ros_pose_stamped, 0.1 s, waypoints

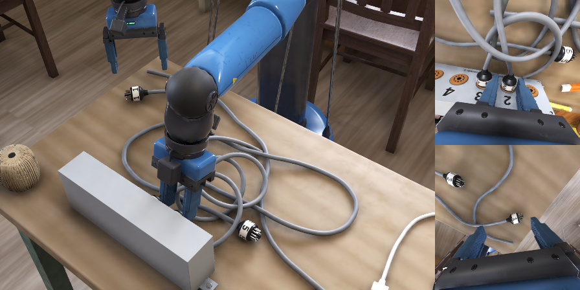R 450 -63 104, 7 7 -100, 59 -81 -1, 94. L 693 210 67, 24 -3 -97, 10 99 0, 38. Camera 1128 595 804, -58 -40 -72, -54 84 -3
right_pose: {position: {x: 0.4497, y: -0.0627, z: 0.1039}, orientation: {x: -0.949, y: -0.312, z: -0.045, w: 0.021}}
right_gripper: {position: 0.0940}
left_pose: {position: {x: 0.6925, y: 0.2101, z: 0.0669}, orientation: {x: 0.050, y: 0.991, z: -0.007, w: 0.123}}
left_gripper: {position: 0.0377}

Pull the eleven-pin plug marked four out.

right_pose: {position: {x: 0.4490, y: -0.0627, z: 0.1040}, orientation: {x: -0.949, y: -0.312, z: -0.045, w: 0.021}}
left_pose: {position: {x: 0.6876, y: 0.1714, z: 0.0748}, orientation: {x: 0.054, y: 0.992, z: -0.004, w: 0.116}}
left_gripper: {position: 0.0407}
